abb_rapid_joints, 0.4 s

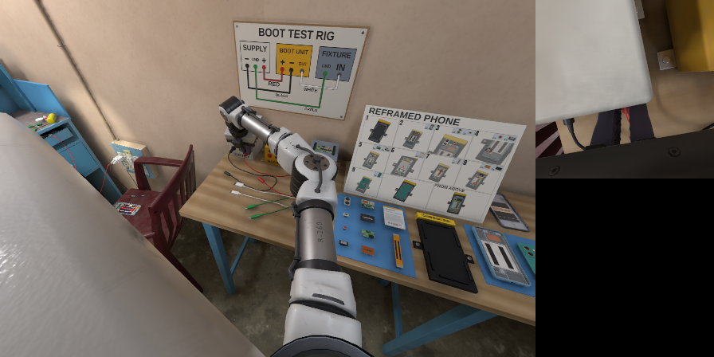R joints -23 92 -88 55 73 -83 60, 742 539 55, 33 11 -94, 31 -95 0, 10. Torso joints 612. Base. Camera 235 49 550, 59 44 -68, 60 -80 0
MoveAbsJ [-22.9,92.0,-88.1,54.7,72.9,-82.6,60.5], vmax, fine, tool0;
g_MoveTo 10.2;
Set_torso [611.9];
Set_base [0.0,0.0,0.0];

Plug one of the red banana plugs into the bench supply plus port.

MoveAbsJ [-22.7,92.5,-89.1,55.3,73.7,-82.1,60.9], vmax, fine, tool0;
g_MoveTo 20.2;
Set_torso [613.0];
Set_base [0.5,0.2,-0.1];
